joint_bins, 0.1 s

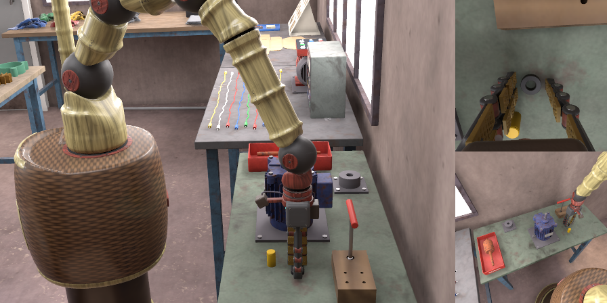R joints 40 32 39 82 0 28 -25, 474 -367 25, 0 0 -100, -26 -97 0, 43. Torso joints 258. Base. Camera 153 -1464 796, 14 91 -39, 98 -18 -5

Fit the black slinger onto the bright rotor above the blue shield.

128 128 128 128 128 128 128 7 128 128 128 128
